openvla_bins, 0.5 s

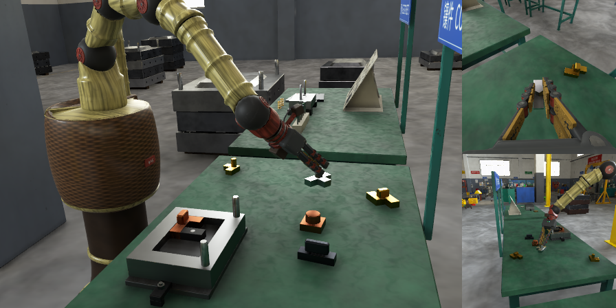R 236 31 1125, 67 46 58, 53 24 -81, 18. Camera 501, -5 -94 -33

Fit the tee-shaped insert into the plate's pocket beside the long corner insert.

127 127 129 128 128 128 2
